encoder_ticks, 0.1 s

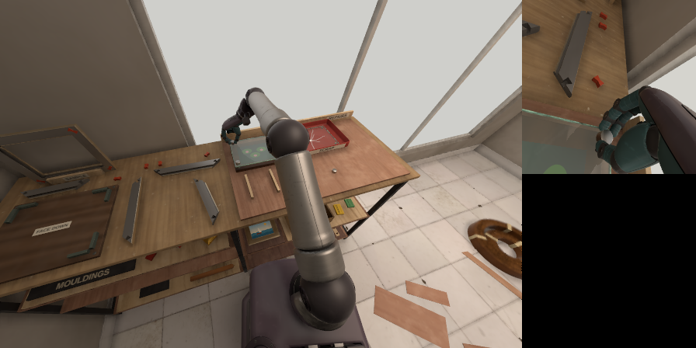R joints -14 56 -4 45 40 71 -82, 677 253 67, 0 0 -100, 10 99 0, 11, tips 16 35 123, 23 61 124, 6 61 123, -10 40 61, -21 40 55. Torso joints 587. Base. Camera 20 151 608, 64 -3 -77, -5 -100 0
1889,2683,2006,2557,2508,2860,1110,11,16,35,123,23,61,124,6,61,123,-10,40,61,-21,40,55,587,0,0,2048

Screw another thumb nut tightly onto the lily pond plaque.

1886,2676,2003,2569,2509,2846,1120,0,17,58,113,22,51,121,5,52,120,-10,40,58,-21,40,53,587,0,0,2048
